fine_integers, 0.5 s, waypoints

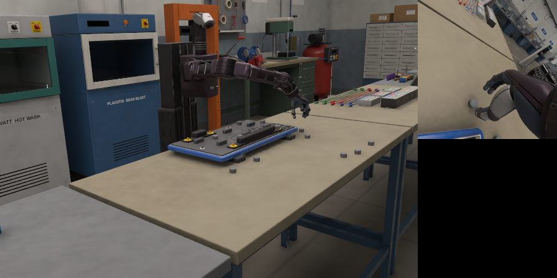R 610 -94 78, -1 0 -100, 68 73 -1, 39, tips 13 14 105, 20 65 106, 5 65 105, -8 34 55, -18 33 50. Base. Camera 1048 -1898 468, -44 86 -26, 89 45 -3
60986,-9382,7798,-11463,-29170,89,3891,1288,1361,10455,1978,6523,10561,537,6501,10538,-790,3380,5499,-1814,3301,4976,0,0,0

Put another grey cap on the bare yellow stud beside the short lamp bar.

62056,-8934,7354,-11743,-29141,-31,3938,1302,1386,10423,2058,6470,10574,550,6508,10477,-791,3383,5461,-1792,3303,4905,-2,5,5
